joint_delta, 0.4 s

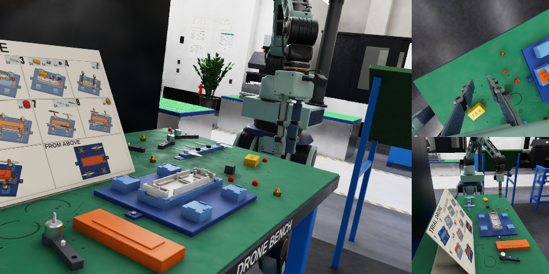R joints -13 41 17 87 -11 51 -45, 553 245 96, 5 6 -100, 97 -22 3, 37. Torso joints 343. Base. Camera 1463 537 287, -85 -49 -21, -52 84 13

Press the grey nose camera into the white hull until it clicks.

R493482408537552434743500 B500500500
